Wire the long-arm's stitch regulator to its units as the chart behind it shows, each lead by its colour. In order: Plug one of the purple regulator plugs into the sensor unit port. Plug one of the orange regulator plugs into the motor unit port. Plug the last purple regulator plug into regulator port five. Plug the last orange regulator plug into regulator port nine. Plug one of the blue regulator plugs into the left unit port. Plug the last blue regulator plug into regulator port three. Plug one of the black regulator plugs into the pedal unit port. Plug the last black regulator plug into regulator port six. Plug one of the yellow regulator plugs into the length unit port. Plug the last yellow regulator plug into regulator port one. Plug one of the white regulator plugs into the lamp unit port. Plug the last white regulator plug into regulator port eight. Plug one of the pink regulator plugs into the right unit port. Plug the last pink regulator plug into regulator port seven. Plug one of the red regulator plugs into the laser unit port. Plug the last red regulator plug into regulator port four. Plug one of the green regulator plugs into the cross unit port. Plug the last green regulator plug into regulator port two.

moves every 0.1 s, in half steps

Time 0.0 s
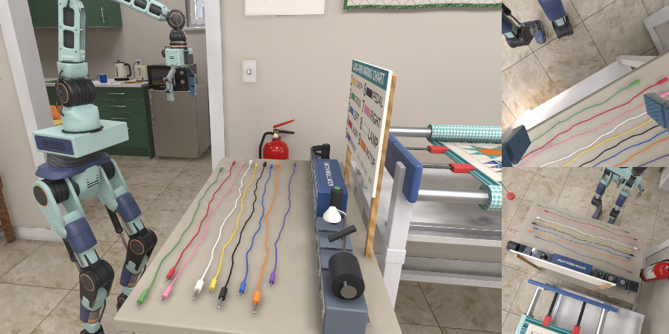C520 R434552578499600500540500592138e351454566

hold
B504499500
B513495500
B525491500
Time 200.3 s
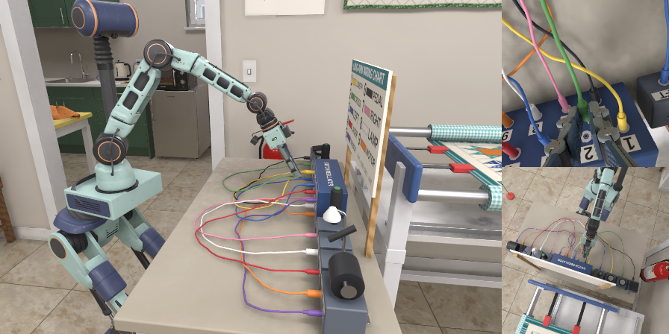C520 R539610526548587493514500599011e427510540

R509498489
R517498483
R521500482
R522498486
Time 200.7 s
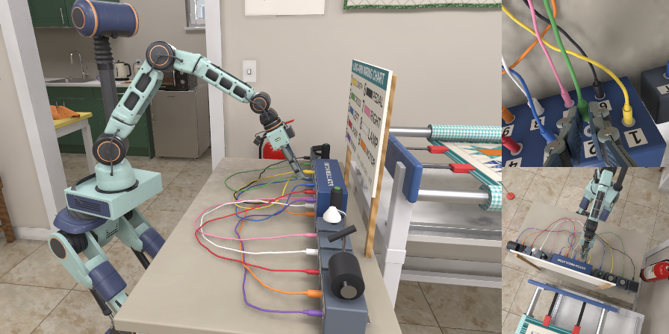C520 R542610523548587493515500599011e429512538

R520498493
R516500497
R514500498
R514500498
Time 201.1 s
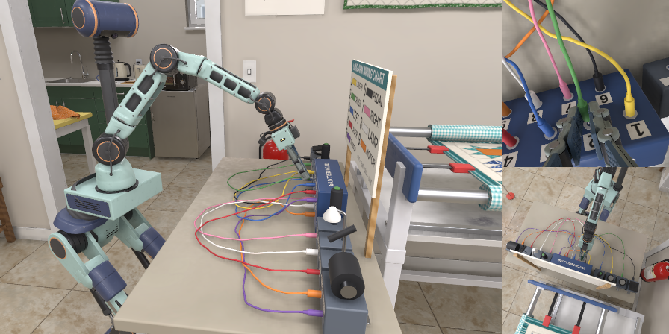C520 R546610522548587493515500599011e432514538

R519498497500500497500
R523496496
R526496496
R527494495499500496500
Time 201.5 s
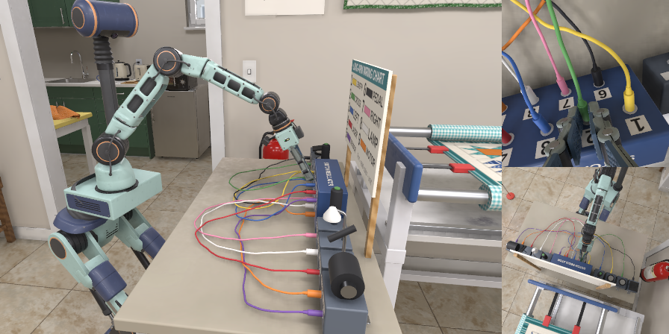C520 R549610521548588493514500599011e435516537

R524494495
R520494496
hold
hold
R507496499500500494500
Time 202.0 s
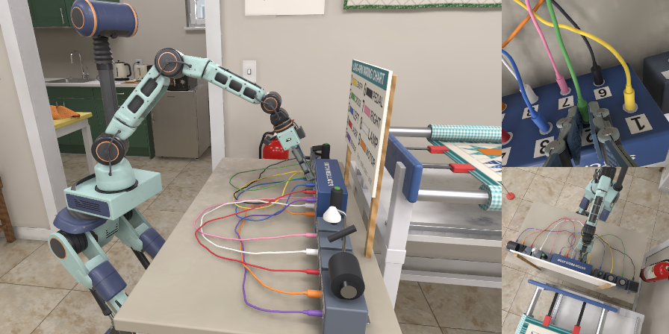C520 R550610521547588493514500599011e436517537

R498498501
R496498501500500497500
hold
hold
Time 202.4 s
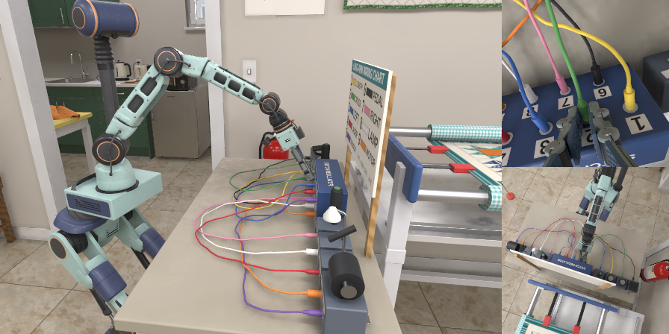C520 R550610521548587493515500599011e435516537

R497498500500500500510
hold
hold
hold
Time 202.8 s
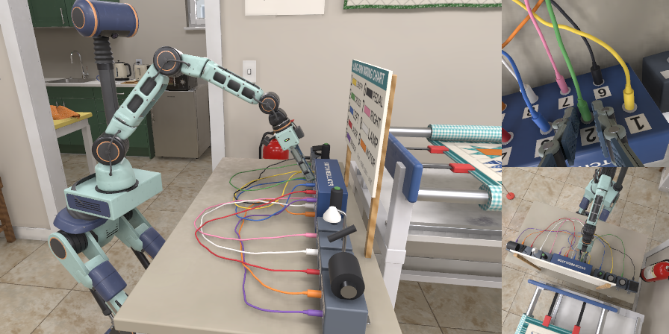C520 R550610521549587493515500599021e434516537

R500500500
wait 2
R487476501
R470450499
R442430495500500503500
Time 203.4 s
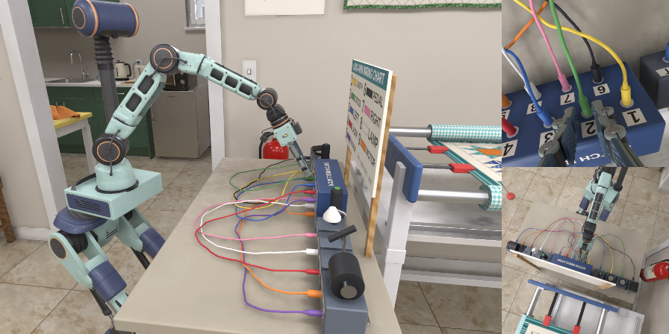C520 R547604521549587493515500599021e430513537

R423428490501500507539
R409430486503500513500
R402434482502498517500
R399438479501498520500
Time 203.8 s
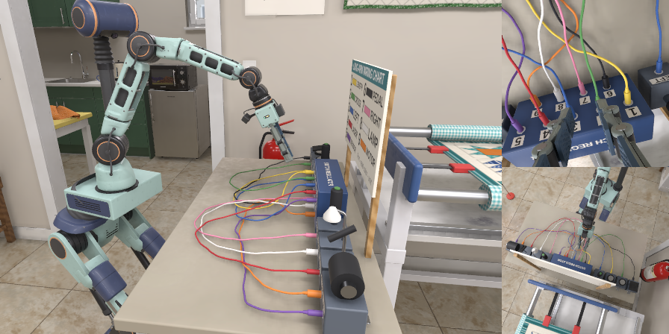C520 R528589518542591494514500599038e414503534

R398440480503500521500
R406446481503500519500
R417454484502500517500
R436464487502500514500
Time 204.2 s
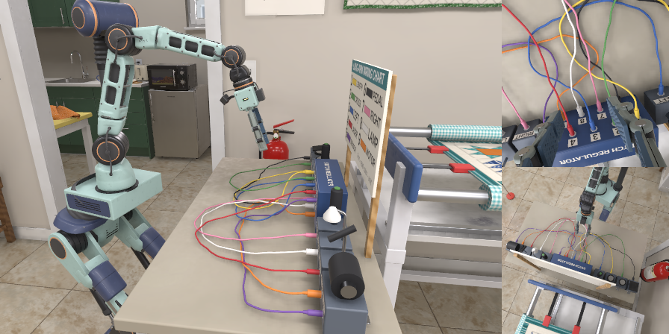C520 R510578515532595496514500599060e400498531

R458476491502500511500
R479488494
R493496498
hold
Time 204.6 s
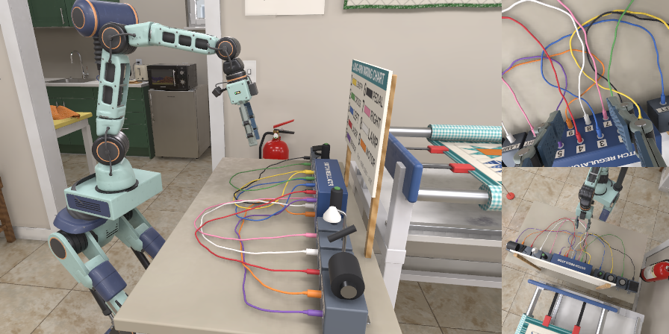C520 R502573513526596497514500599060e397498530

hold
hold
hold
hold
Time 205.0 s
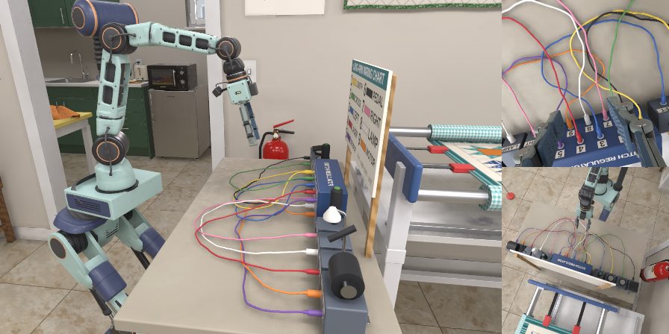C520 R502573513526597497514500599060e397498530

hold
hold
hold
hold
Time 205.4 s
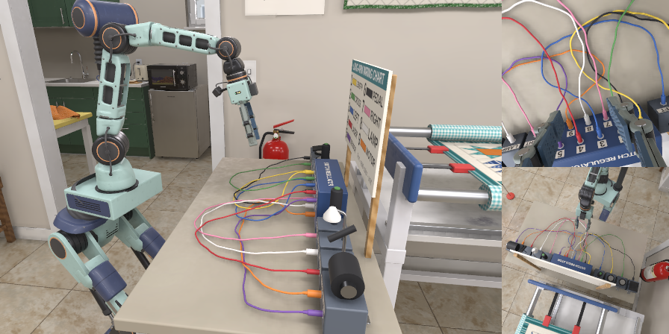C520 R502573513526597497514500599060e397498530

done
